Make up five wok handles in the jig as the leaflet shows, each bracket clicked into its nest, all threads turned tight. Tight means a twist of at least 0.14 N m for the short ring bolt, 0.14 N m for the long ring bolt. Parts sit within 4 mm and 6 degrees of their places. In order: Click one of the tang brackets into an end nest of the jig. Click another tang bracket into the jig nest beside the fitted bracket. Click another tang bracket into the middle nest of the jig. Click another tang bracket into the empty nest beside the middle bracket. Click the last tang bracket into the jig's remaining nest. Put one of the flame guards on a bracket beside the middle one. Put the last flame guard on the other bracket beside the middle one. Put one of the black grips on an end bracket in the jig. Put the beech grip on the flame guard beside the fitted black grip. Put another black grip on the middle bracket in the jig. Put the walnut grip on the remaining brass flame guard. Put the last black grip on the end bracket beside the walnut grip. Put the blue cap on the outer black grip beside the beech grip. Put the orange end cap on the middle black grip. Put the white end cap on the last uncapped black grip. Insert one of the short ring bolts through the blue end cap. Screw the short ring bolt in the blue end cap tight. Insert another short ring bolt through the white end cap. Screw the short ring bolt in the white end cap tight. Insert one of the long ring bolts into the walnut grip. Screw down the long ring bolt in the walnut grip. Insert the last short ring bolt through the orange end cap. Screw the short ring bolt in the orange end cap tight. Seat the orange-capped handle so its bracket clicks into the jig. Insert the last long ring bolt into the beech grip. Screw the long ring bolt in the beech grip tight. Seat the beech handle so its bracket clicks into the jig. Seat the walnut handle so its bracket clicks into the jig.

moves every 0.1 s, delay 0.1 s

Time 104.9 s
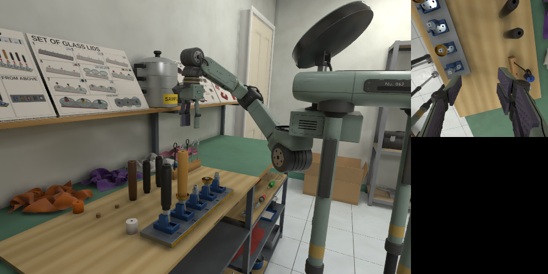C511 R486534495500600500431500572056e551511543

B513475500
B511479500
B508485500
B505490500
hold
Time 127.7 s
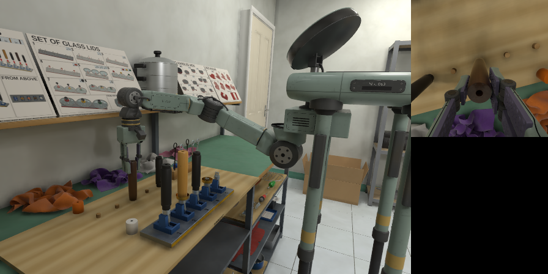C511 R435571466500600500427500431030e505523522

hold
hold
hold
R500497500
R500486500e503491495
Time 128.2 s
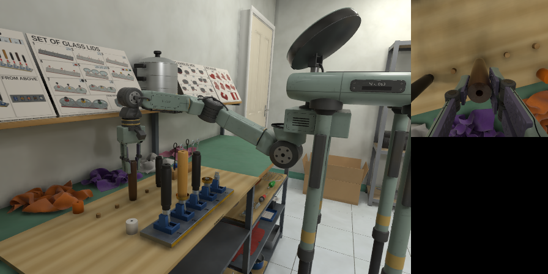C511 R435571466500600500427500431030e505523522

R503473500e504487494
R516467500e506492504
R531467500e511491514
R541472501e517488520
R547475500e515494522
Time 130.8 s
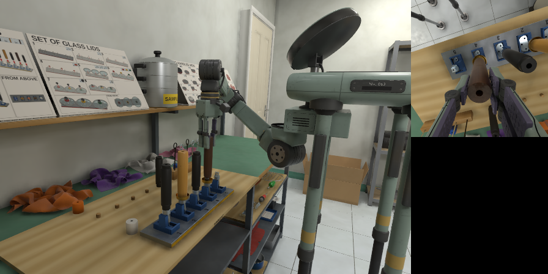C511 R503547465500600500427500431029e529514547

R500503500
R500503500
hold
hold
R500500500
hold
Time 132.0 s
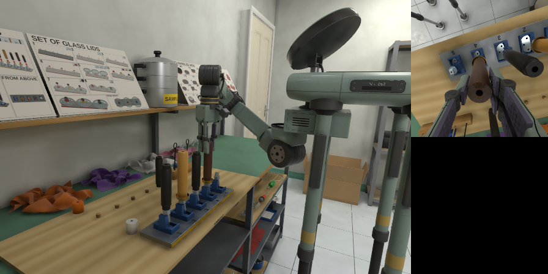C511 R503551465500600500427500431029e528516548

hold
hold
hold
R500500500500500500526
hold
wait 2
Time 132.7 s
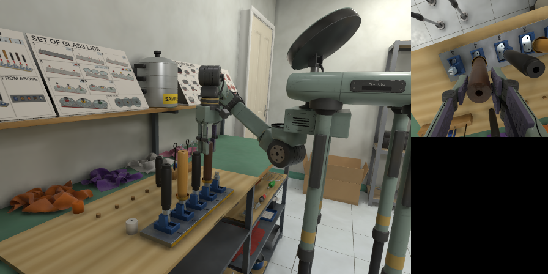C511 R503551465500600500427500431039e528516548

hold
hold
R500492500
R500477500
R493476508
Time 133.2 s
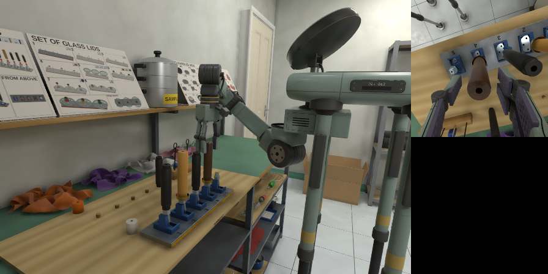C511 R503549465500600500427500431056e529516548

R480489522
R470505534
R465516540
R463520541e505523518
R461522541e510514515
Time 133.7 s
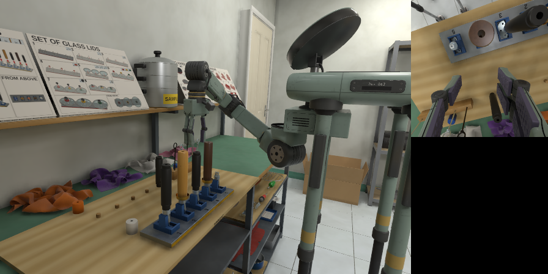C511 R487549483501600500427500431056e531523554

R460522536e510504509
R456522532e500506503
R453520524
R450520516
R457517507
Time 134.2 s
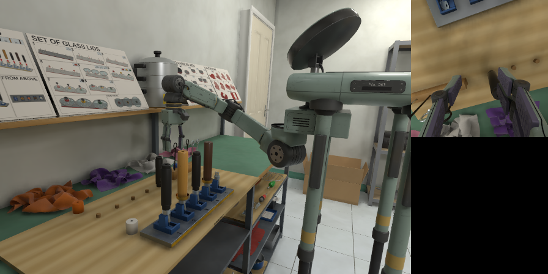C511 R466559498501600500427501431056e530527556

R468512501
R480507499
R489503499
R494501499
hold
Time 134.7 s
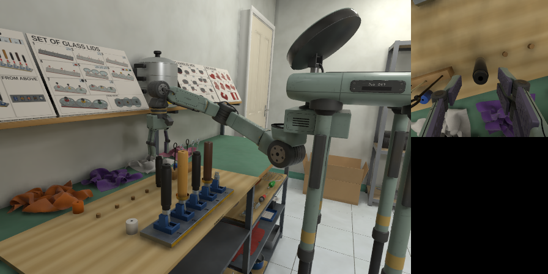C511 R453564499501600500427501431056e522530550

hold
R500500500
hold
hold
R500513500
R500525500
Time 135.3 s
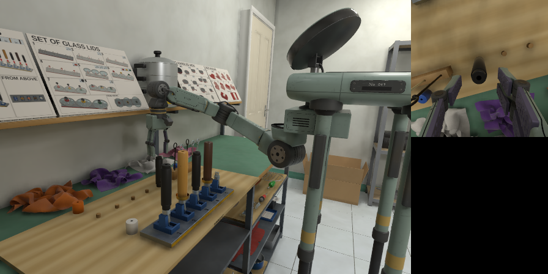C511 R453565499500600500427500431056e522530550

R500527501
R500522501
R501513500
hold
R500500500
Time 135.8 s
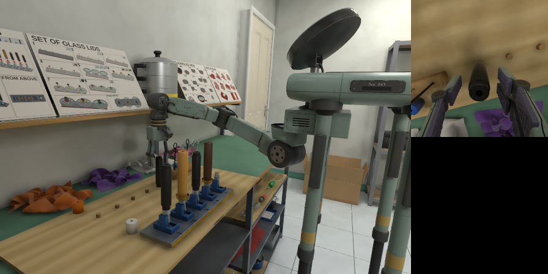C511 R453576499500600500427500431056e522536553

hold
R500500500500499500460
R500500500500500500460
R500500500500500500460
R500500500500500500460
R500500500500500500460
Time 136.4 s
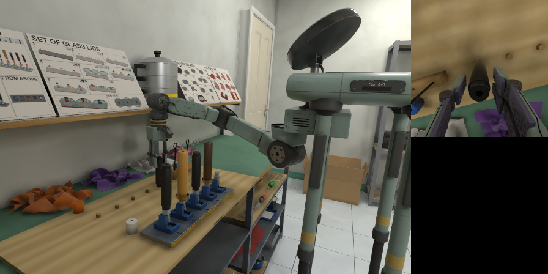C511 R453576499500600500428500431033e522536553

R500500500500500500467
hold
hold
hold
hold
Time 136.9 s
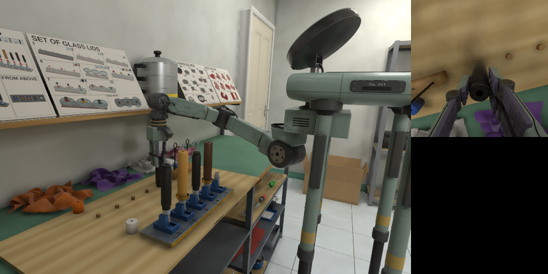C511 R453576499500600500428500431027e522536553

R500497500
R501485500
R504471499500502500500
R518465495500509500500
R533464491500517500500
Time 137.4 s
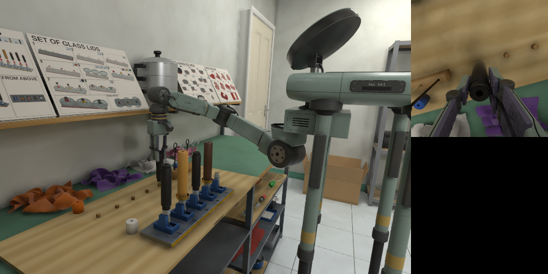C511 R455567498500600500425500433027e523532552

R544468489500522500500
R549472488500524499500
R552476487500526499500
R553480486499527499500
R555486486499528499500e532480507
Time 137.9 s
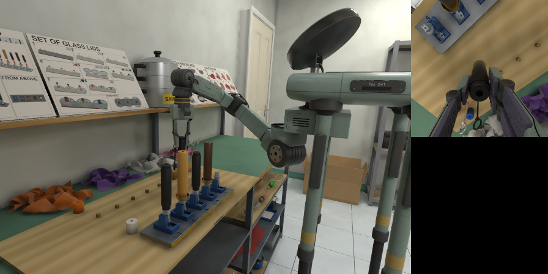C511 R483551491499600500403499476027e539517556

R555490486499528499500e526490508
R554494486499528498500e523493507
R549498488500525498500e517497506
R537502491500519499500e511500505
R524505494499512499500
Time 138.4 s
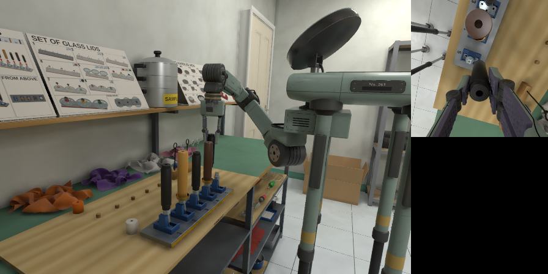C511 R508548484499600501402499520027e550513559

R512505496499506499500
R504504499500502499500
R501503500500501499500
R500502500
hold
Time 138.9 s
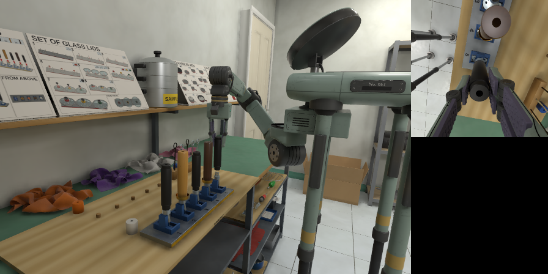C511 R513550483501600500404501528027e553513560

hold
R500502500
R500504500
R499505500
R499504500
R500503500
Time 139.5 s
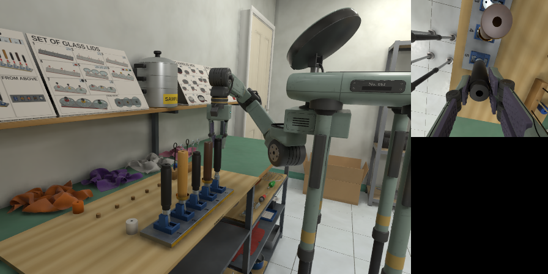C511 R512552483500600500404501528027e553514561

R501503500
R500502500
R500501500
hold
hold
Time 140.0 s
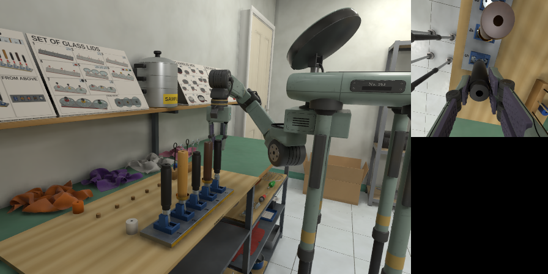C511 R512553483501600500404501528027e553514561

R500504500
R500508500
R500508500
R500506500
hold
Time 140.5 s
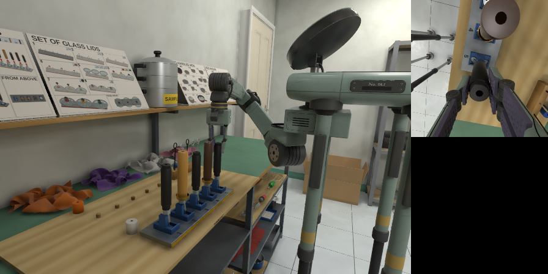C511 R512556483501600500404501528027e552515561

hold
R500501500500500500528
hold
hold
hold
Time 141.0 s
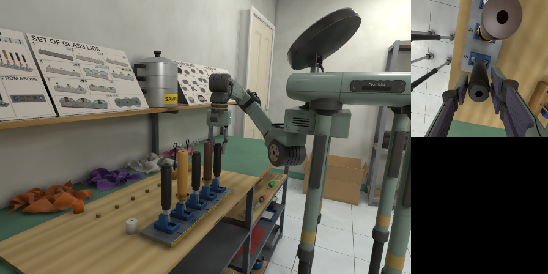C511 R513557483500600500404500528038e552515562

hold
hold
R500497500
R500485500
R499471501500501500500
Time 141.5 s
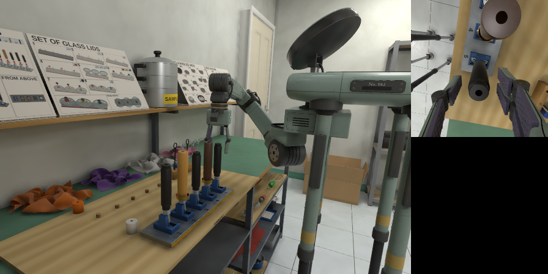C511 R512555483500600500404500528055e553515562

R498459505499506501500
R493456511498512501500
R478468520498516500500
R463486527500517500500e495501498
R454504528502514499500e481511500
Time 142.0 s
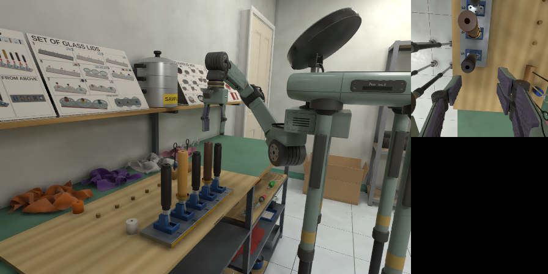C511 R506537489499600497411500546055e556509559

R452516526503511498500e477512499
R453521525504509499500
R453523525504508499500
R453524524503507499500
R452524525503507499500
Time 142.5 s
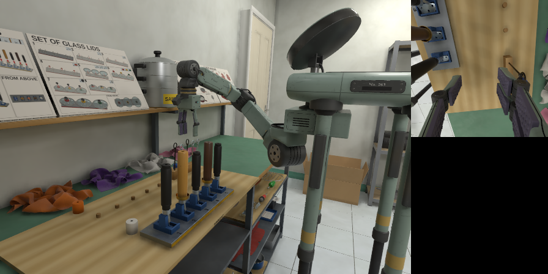C511 R481545504503600502421501562055e545514558

R453524525504507499500
R454525525504507499500
R456527527503509499500
R461530531502511499500
R474533535501514501500
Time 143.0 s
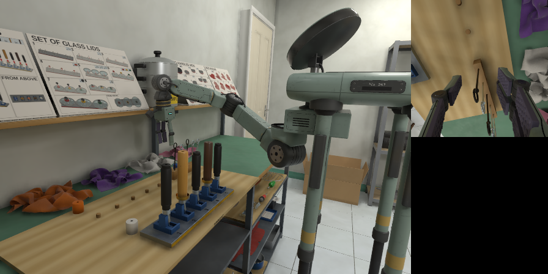C511 R456559518508599506432501573055e531520553

R487537540501517502500
R504537542499518503500
R517535540498519505500
R524533538498519506500
R524527532499516505500
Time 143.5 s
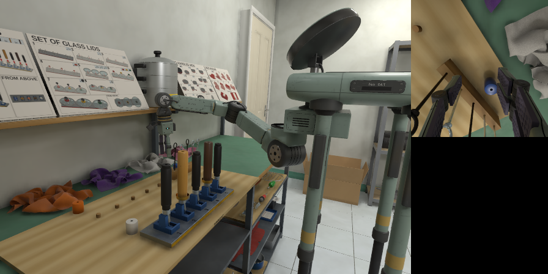C511 R457578539505600502459500591055e537529561

R519521525499513503500
R513514516499508502500
R507508509500504501500
R503504505500502501500
R501502502
